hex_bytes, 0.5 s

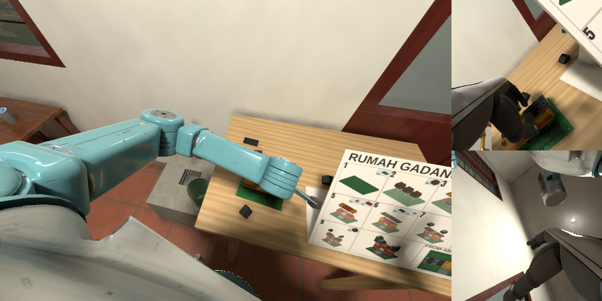R 355 156 69, 24 -38 89, -68 -72 -12, 96, tips 15 -12 123, 21 106 124, 4 106 125. L 159 501 269, 0 100 0, -36 0 -93, 8, tips 17 -29 106, 18 -61 107, 6 -43 74. Base. Head 29 52. Camera 586, 0 78 62, 100 0 0

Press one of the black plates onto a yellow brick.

800800800800800800000800800800800800800800800800800800825800800800F5F8097B780980180D8048097F7800800800800800800
